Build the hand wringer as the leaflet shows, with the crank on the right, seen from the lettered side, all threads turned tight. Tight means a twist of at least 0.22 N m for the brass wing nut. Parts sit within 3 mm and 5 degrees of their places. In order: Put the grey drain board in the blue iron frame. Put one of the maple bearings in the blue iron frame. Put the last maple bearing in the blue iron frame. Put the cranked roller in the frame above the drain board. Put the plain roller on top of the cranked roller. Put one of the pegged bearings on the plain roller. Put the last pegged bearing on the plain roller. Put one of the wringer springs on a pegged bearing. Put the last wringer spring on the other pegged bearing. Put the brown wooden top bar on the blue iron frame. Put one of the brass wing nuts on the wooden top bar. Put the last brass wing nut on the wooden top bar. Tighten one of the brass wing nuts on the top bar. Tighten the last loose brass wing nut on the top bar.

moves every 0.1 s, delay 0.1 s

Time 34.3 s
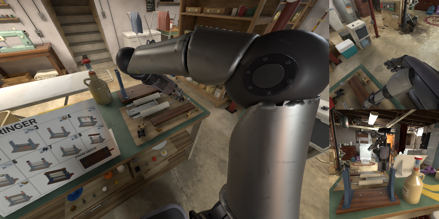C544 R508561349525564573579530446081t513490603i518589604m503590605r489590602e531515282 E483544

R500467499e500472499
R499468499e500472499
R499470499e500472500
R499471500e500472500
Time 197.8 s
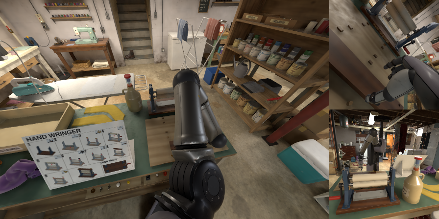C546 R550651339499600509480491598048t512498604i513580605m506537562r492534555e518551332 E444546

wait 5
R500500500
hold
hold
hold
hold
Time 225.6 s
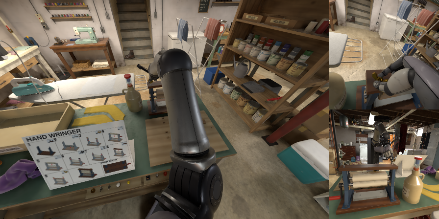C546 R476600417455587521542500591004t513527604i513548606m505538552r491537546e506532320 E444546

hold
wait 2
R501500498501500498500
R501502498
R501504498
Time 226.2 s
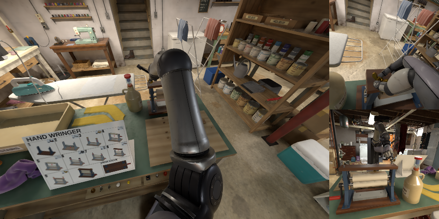C546 R476601417455587521542500591004t513527604i513548606m505538552r491537546e506532320 E444546

R501505498500500499500
R501505498
R500505498
R500505498
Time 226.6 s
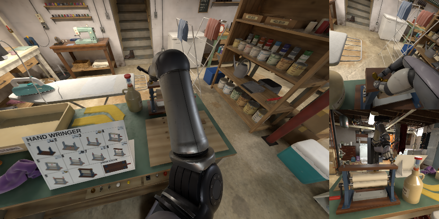C546 R476602417456587521542499591004t513527604i513548606m505538552r491537546e505532320 E444546

R500505499
R500503499
hold
hold
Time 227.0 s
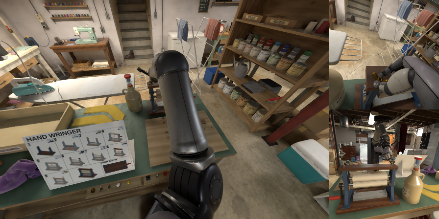C546 R476604417456587521542499591004t513527604i513548606m505538552r491537546e504533321 E444546

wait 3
R500499498
hold
hold
Rt502510497i502490496
Rt501503499i501496499
Rt500499500i500501500
R500499498t500498500i500502500
Rt500497500i499503500
Rt500496500i499504500
Rt500493500i499510499m500499504r500499504
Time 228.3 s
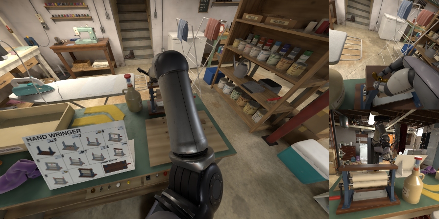C546 R476604416456587521542499591007t513525604i513551606m505538552r491537546e504533321 E444546

Rt500496500i500508499
Ri500505499m500499507r500500505
Ri500501500r500499505
Rm500500505
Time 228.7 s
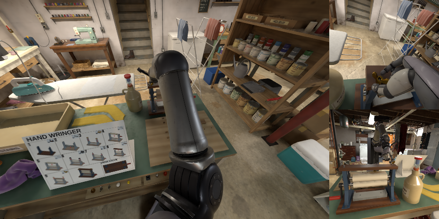C546 R476604416456587521542499591016t513520604i513559605m505537557r491536550e504533321 E444546

Rm500499503r500499503
Rm500500502r500499502
hold
Rm500501501
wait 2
R500491498
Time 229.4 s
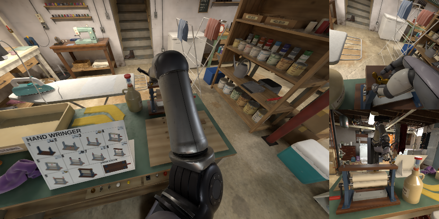C546 R476604416456587521542499591016t513519604i513559605m506537562r492534555e504533321 E444546

R501483498
R502473497
R503467497t500499500i500501500
R502469494498502500500
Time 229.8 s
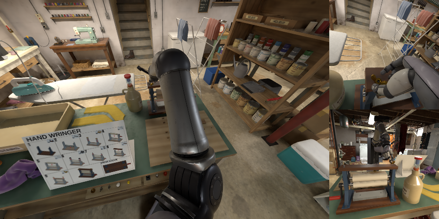C546 R476601416456587521542499591016t513519604i513559605m506537562r492534555e506531320 E444546

R501475492496503501500
R500484489495505502500
R499492488494506503500
R499499484492509503500
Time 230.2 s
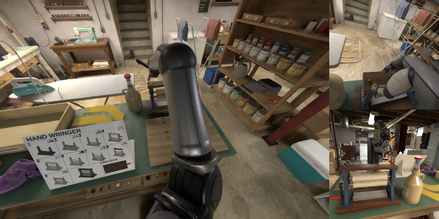C546 R477593415456588520544502590017t513519604i513560605m506537562r492534555e508528317 E444546

R498505480489511504500
R498510474487514504500
R499514470485517505500e493494492
R501517466484519504500e492494491
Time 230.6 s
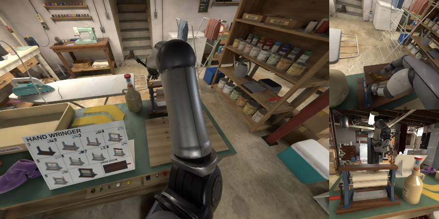C546 R476593409454588515553513584017t513519604i513560605m506537562r492534555e506526315 E444546

R503519465484520504500
R504520464485521503500
R506520464485521502500
R507520463486522501500
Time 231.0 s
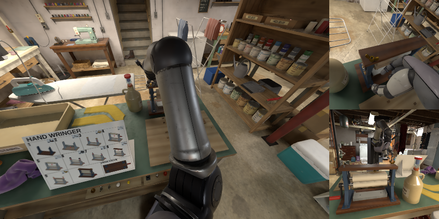C546 R477599399453588510568529567017t513519604i513560605m506537562r492534555e503524312 E444546

R508520463486522501500
R509519462487523500500
R510519462487523500500
R512518461488524499500
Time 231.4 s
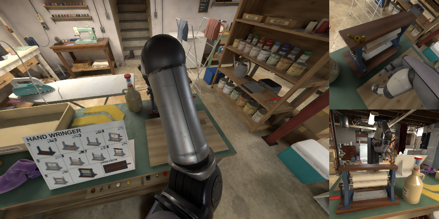C546 R480606387454588508581538544017t513519604i513560605m506537562r492534555e499522308 E444546

R513518461489524498500
R513517461489524497500
R514516461490524496500
R514515461490524496500
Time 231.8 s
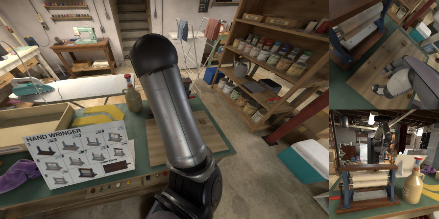C546 R484612376458590509590541516017t513519604i513560605m506537562r492534555e495521305 E444546

R515514460491524495500e490499492
R515514460492524495500
R516513460492524494500
R516513461493525493500
